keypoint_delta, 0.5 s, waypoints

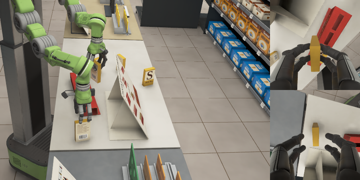R -152 914 1144, 0 100 0, -37 0 93, 55, tips 19 -36 147, 18 35 146, -18 36 147, -18 -35 147. L -130 866 1511, 0 100 1, -78 1 -63, 16, tips 18 15 146, 18 -17 146, -18 -15 146, -18 17 146. Base. Camera 1864, 5 55 83, 100 -9 0

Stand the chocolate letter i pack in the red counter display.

R499500500502499496499499505t500500500i500501501m500500500r500500500 L442537454508500513493500481t500484493i500524489m500525488r500476489 B500500500
